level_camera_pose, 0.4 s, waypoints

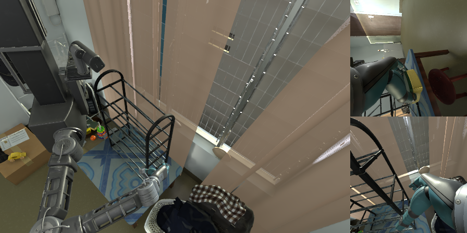R -9 901 414, -40 68 62, 89 13 44, 96, tips 15 -12 123, 21 106 124, 4 106 125, -13 107 122. L -565 1318 953, 79 58 -20, 25 -2 97, 48, tips 15 -15 124, 21 -78 125, 4 -78 125, -12 -70 122. Base. Camera 1794, 9 77 64, 99 -11 0
R498725354460568562589513544096t500500500i500500500m500500500r500500500 L359830488579558480525498597048t500500500i500500500m500500500r500500500 B500500500

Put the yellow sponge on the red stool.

R498725353 L361836488578558477529498596033t500495500i500503500m500502500r500499500
